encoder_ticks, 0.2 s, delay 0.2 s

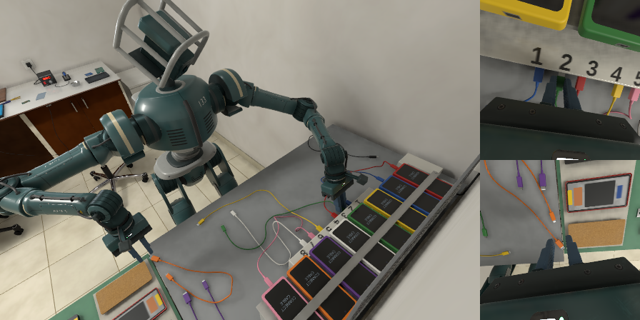R joints 48 89 -50 135 83 -81 39, 332 -329 119, 17 4 -99, 14 -99 -1, 23. L joints 61 47 -65 87 59 -76 37, 574 288 39, 33 0 -94, 1 -100 0, 15. Torso joints 377. Base. Camera 819 -257 766, -63 40 -66, 60 79 -10
2594,3058,1484,3586,2989,1122,2489,23,2740,2587,1313,3040,2722,1179,2465,15,377,0,0,2048

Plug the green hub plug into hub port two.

2595,3054,1484,3583,2988,1120,2489,23,2749,2565,1313,2998,2722,1185,2444,0,377,0,0,2048
